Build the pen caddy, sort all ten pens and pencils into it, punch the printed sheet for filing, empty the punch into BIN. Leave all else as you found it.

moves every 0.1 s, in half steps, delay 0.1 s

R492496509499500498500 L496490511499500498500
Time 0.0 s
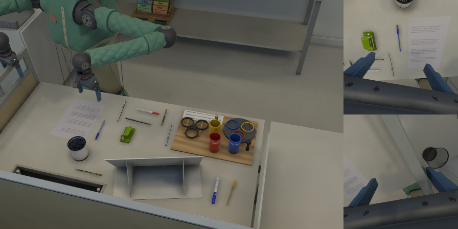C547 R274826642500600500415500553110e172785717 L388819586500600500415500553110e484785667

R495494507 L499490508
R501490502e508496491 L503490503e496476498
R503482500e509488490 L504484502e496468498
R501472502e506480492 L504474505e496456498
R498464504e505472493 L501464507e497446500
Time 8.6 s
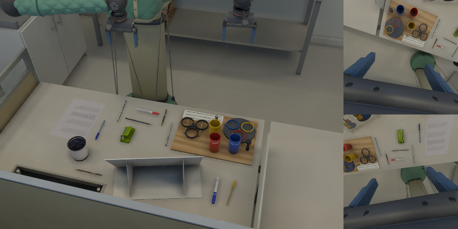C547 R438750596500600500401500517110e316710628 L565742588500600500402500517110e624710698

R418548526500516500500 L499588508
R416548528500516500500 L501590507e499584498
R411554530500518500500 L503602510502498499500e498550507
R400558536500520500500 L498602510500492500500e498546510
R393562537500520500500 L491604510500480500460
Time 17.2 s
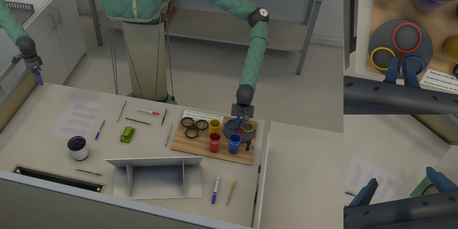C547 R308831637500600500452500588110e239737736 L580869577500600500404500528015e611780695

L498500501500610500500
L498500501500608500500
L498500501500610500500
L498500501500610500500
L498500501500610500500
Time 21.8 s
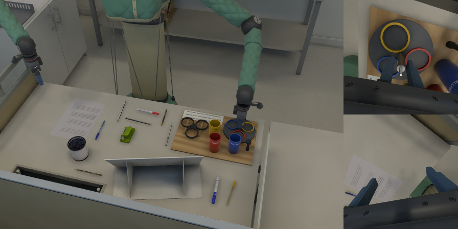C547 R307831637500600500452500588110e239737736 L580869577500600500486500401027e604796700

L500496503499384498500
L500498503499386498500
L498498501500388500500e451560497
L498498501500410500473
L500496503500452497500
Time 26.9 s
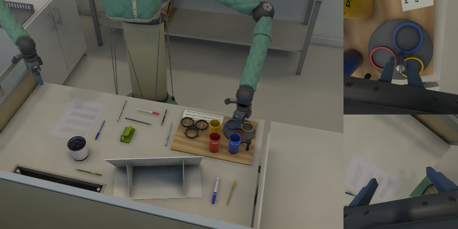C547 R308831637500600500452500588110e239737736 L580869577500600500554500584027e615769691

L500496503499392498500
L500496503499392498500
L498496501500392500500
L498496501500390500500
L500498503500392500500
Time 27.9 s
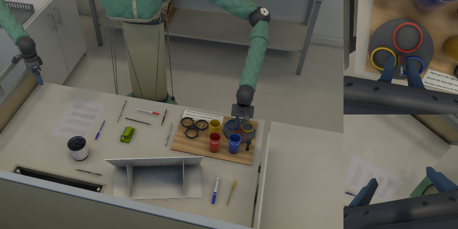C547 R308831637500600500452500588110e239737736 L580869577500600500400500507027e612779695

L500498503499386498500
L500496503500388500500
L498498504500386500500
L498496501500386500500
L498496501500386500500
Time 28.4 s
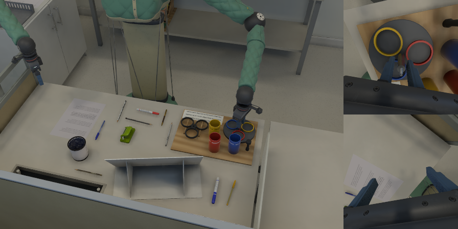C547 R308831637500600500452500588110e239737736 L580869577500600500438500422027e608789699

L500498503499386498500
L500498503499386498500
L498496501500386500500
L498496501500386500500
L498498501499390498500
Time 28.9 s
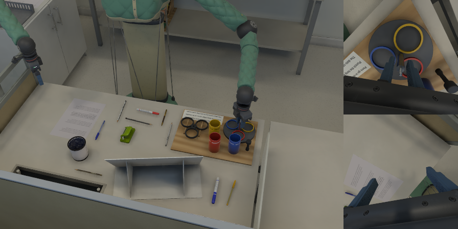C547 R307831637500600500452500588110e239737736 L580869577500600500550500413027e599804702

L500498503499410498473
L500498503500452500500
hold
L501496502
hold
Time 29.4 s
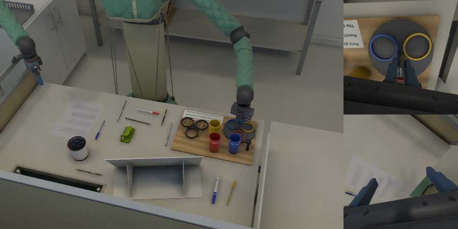C547 R307831636500600500452500588110e239737736 L580869577500600500586500450015e590814704

hold
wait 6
L500496500499548498500
L500498500499596498500
L501498502500610500500e544438481
L501498502502616499500
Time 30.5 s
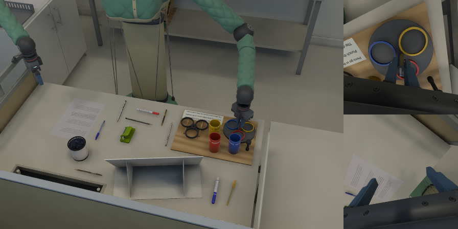C547 R307831637500600500452500588110e239737736 L580869577500600500564500423015e595809703

L501498502500614497500
L500498503499614498500
L500498503500614500500
L500498503499614498500
L500498503499614498500
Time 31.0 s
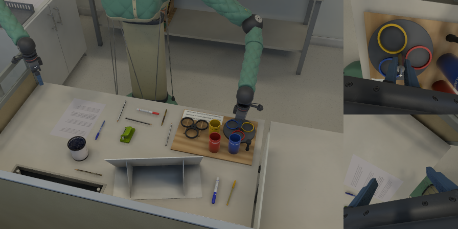C547 R307831636500600500452500588110e239737736 L580869577500600500462500407015e605793700

L500496503499612498500
L500496503499614498500
L500498503499614498500
L500498503500616500500
L501498504499614498500
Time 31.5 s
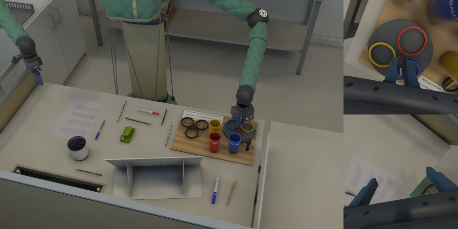C547 R307831636500600500452500588110e239737736 L580869577500600500400500500015e610782696

L501498504499612498500
L501498504502610499500
L503498503500608500500
L503498503499608498500
L503498503499608498500
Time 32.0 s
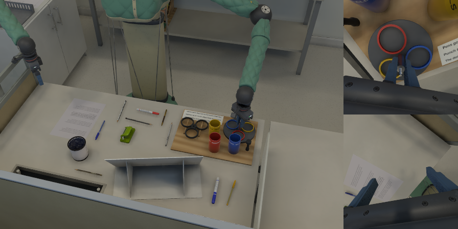C547 R307831637500600500452500588110e239737736 L580869577500600500450500586015e613775693

L503498503500608500500
L503498503499610498500
L501498502499608498500
L501498502499606498500
L501498502499608498500
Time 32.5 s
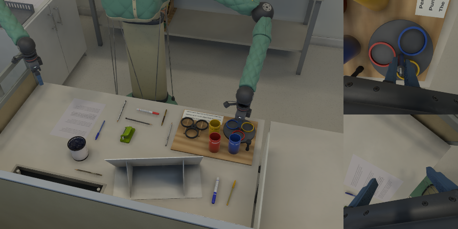C547 R307831637500600500452500588110e239737736 L580870577500600500538500592015e614770691

L501498502499606498500
L501498502499608498500
L501498502499590498512
L501496502499544498500
hold
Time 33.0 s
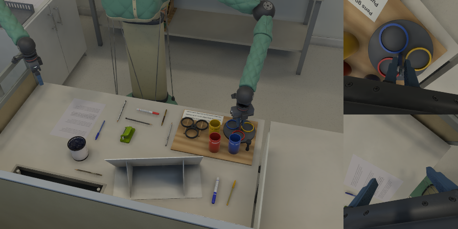C547 R307831636500600500452500588110e239737736 L580870578500600500599500517015e615766690

hold
L498498501500500500500
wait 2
L500496503
hold
L500496503500478500500
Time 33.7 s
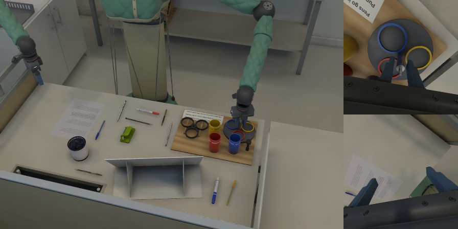C547 R308831636500600500452500588110e239737736 L580870577500600500599500515027e615766689

L498496501500436500500
L498496501500406500500
L498496504500392500500
L498498504499392498500
L498496501499394498500
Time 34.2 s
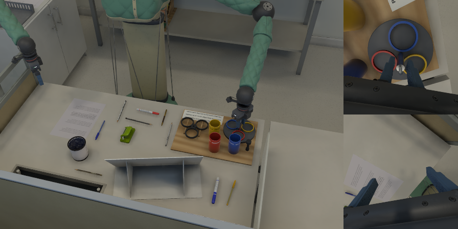C547 R308831636500600500452500588110e239737736 L580870577500600500571500571027e615768690

L498496501500392500500
L501496502500392500500
L500498503500390500500
L500496503500392500500
L498496501500394500500
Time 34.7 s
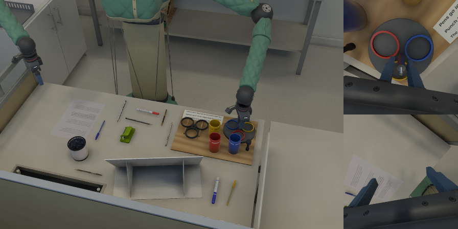C547 R308831636500600500452500588110e239737736 L580870577500600500487500599027e614772692

L500496503500392500500
L500496503499392498500
L498496501499390498500
L497498503500388500500
L500496503500388500500
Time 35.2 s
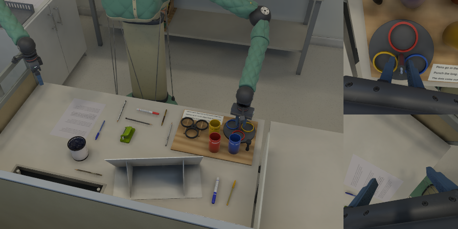C547 R308831636500600500452500588110e239737736 L580869577500600500408500540027e612778694

L500496503500388500500
L500498503500388500500
L498498501499386498500
L500496503500386500500
L500496503500388500500
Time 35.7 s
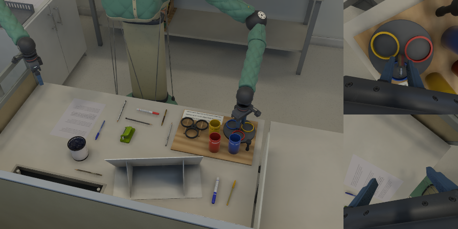C547 R308831637500600500452500588110e239737736 L580870577500600500429500430027e608787698

L498496501499388498500
L497498503499386498500
L500498503500386500500
L500498503500388500500
L498496501499388498500
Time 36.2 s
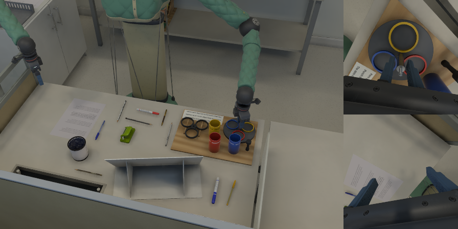C547 R307831637500600500452500588110e239737736 L580870577500600500527500404027e601801701

L498496501499388498473
L498498501500422500500
hold
L501496502499496498500
hold
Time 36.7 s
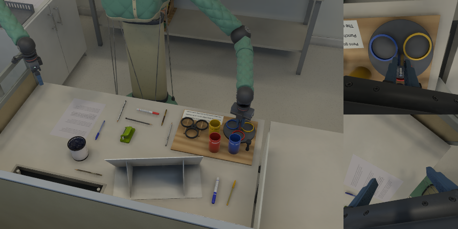C547 R307831637500600500452500588110e239737736 L580870577500600500586500450015e591813703

hold
L501496502500548500500
L501496502500596500500
L501496502499612498500e544440481
L501496502500612497500
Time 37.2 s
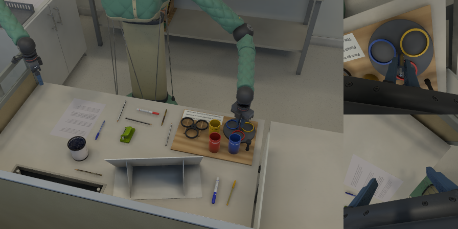C547 R307831637500600500452500588110e239737736 L580870577500600500563500423015e596808703

L501496502500616497500
L500496503499616498500
L500496503500614500500
L500496503500616497500
L500496503499616498500
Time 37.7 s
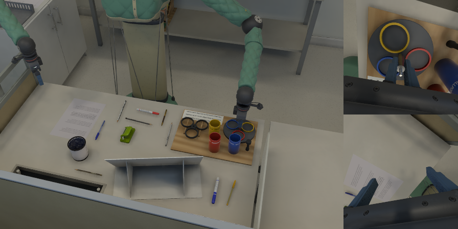C547 R307831636500600500452500588110e239737736 L580870577500600500463500407015e605793700

L500496503500612500500
L500496503500614500500
L500496503500612500500
L500496503500614500500
L500496503499614498500
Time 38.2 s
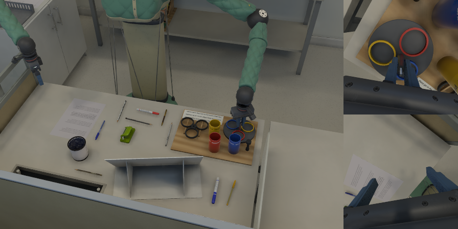C547 R307831637500600500452500588110e239737736 L580870577500600500401500489015e611782696

L500496503499612498500
L500496503500608500500
L503496503500608500500
L503496503499610498500
L501496502499606498500
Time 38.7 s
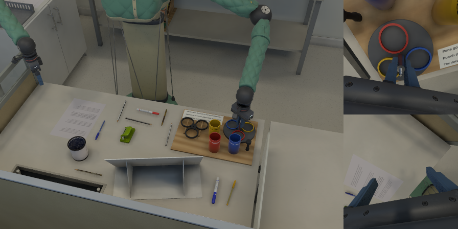C547 R307831637500600500452500588110e239737736 L580870577500600500442500581015e613774693

L501496502500608500500
L501496502500606500500
L501496502499608498500
L501496502499608498500
L501496502500606500500
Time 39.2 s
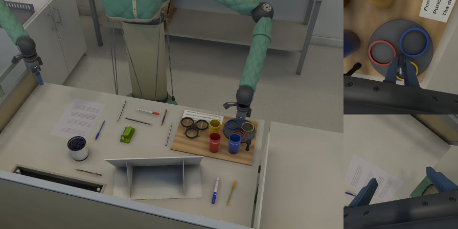C547 R307831637500600500452500588110e239737736 L580870577500600500540500592015e614770691

L501496502500608500500
L501496502499608498500
L501496502499588498512
L501496502500544500500
hold
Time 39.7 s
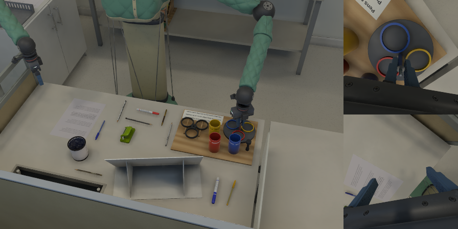C547 R308831636500600500452500588110e239737736 L580870577500600500598500521021e615766689

hold
hold
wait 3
L497496503
hold
hold
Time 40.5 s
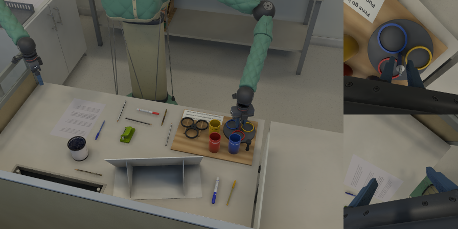C547 R308831636500600500452500588110e239737736 L580870577500600500599500515027e615766689

hold
L500496503500454500500
L500496503500410500500
L500498503500392500500
L498498501499392498500
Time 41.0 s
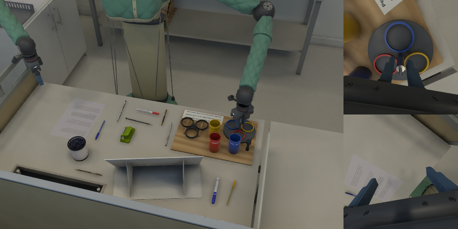C547 R308831636500600500452500588110e239737736 L580870577500600500588500547027e615767690

L498496501499392498500
L498496501500392500500
L500496503500394500500
L500496503500392500500
L498498504500392500500
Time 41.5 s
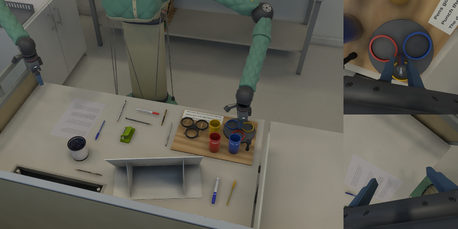C547 R308831636500600500452500588110e239737736 L580870577500600500495500600027e614771691

L500498503500392500500
L498496501500394500500
L500496503500390500500
L498496501500392500500
L498496501500388500500
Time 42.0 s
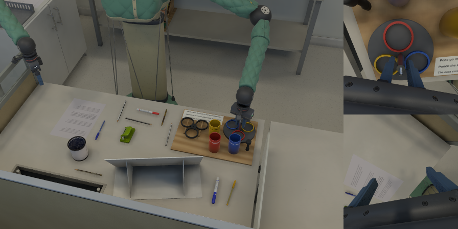C547 R308831636500600500452500588110e239737736 L580870577500600500412500548027e613776694

L500496503500388500500
L500496503499386498500
L500498503499386498500
L500496503500386500500
L498496501500386500500
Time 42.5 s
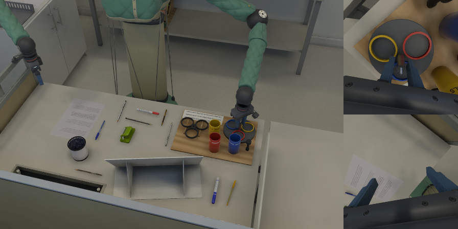C547 R308831637500600500452500588110e239737736 L580870577500600500416500446027e610784697

L500498503500384500500
L498498501500388500500
L498496501499388498500
L500496503499388498500
L500496503500386500500
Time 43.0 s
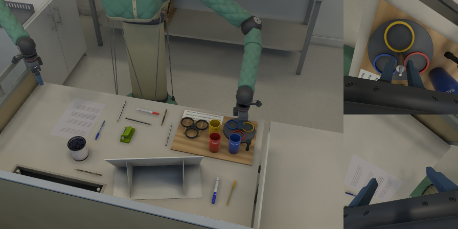C547 R308831636500600500452500588110e239737736 L580870577500600500508500400027e604796700

L498496501500388500500
L498498501499386498500
L500498503499408498473
L500498503500454500500
hold
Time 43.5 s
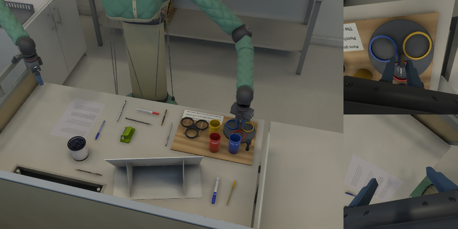C547 R307831636500600500452500588110e239737736 L580870577500600500585500448016e593812704

hold
hold
hold
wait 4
L498498501500548500500e523472486
L498498501500596500500
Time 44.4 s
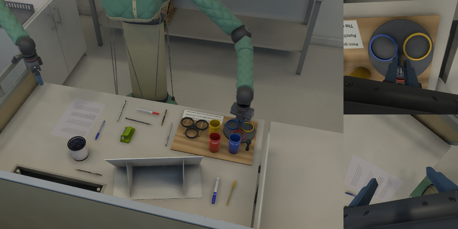C547 R307831637500600500452500588110e239737736 L580870577500600500584500445015e592813703

L500498503500612500500
L500498503499614498500
L500498503500614497500
L500498503500614497500
L500498503499612498500
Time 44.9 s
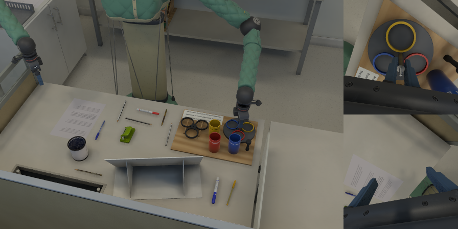C547 R308831636500600500452500588110e239737736 L580870577500600500493500400015e603798701

L500498503500614500500
L500498503500612497500
L500498503499614498500
L500498503500614500500
L500498503499614498500
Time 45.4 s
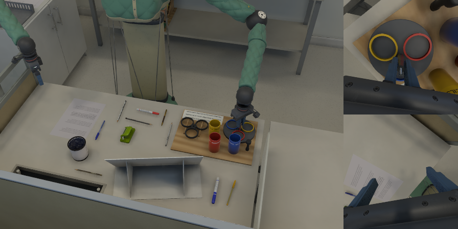C547 R307831637500600500452500588110e239737736 L580870577500600500409500459015e609785697

L500498503499612498500
L500498503500614500500
L500498503500610500500
L500498503499608498500
L500498503499606498500
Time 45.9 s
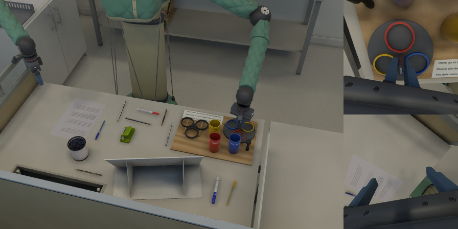C547 R307831637500600500452500588110e239737736 L580870577500600500419500559015e612777694

L500498503500608500500
L500498503500608500500
L500498503499608498500
L500498503500612500500
L500498503500608500500
